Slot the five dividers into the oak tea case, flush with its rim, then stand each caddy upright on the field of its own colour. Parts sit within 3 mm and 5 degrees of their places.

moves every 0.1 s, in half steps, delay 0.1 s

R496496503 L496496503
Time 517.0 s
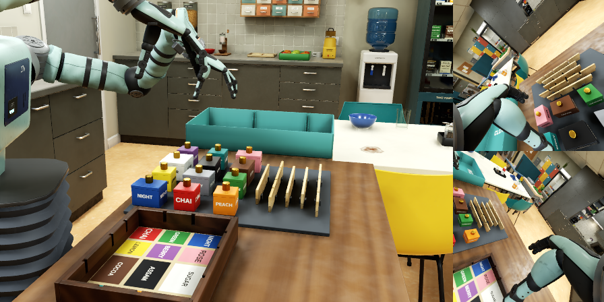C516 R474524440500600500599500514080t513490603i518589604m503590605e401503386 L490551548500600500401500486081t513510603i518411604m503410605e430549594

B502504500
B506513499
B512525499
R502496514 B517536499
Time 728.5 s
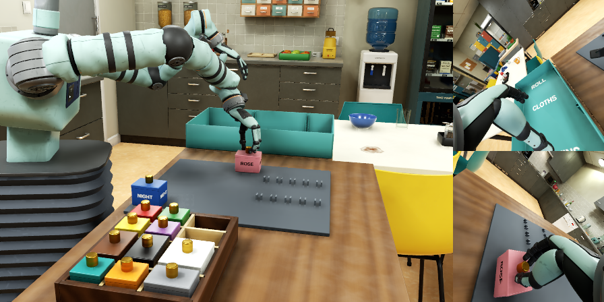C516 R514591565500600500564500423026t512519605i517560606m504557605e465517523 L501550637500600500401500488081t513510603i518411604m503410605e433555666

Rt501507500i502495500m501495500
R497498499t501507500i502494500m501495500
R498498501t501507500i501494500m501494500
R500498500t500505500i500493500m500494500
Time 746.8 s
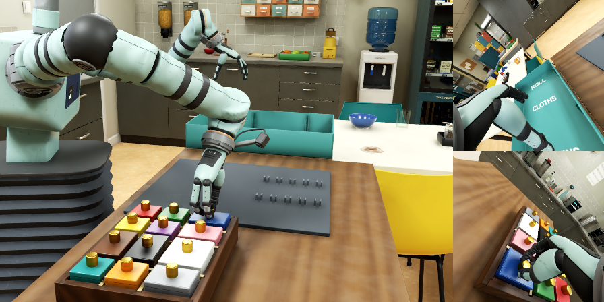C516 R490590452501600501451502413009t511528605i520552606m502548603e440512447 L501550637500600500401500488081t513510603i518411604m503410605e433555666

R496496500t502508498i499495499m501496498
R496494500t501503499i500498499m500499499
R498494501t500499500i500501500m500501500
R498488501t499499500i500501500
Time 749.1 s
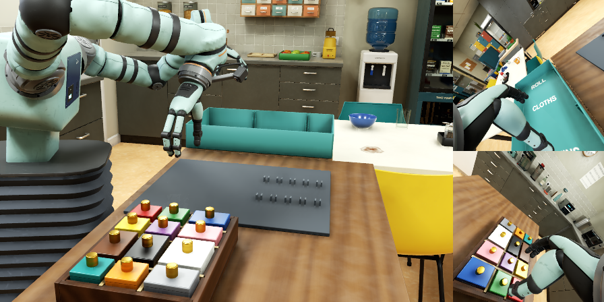C516 R479559455501600502451502413062t513502605i520576605m505577605e426499442 L501550637500600500401500488081t513510603i518411604m503410605e433555666

done
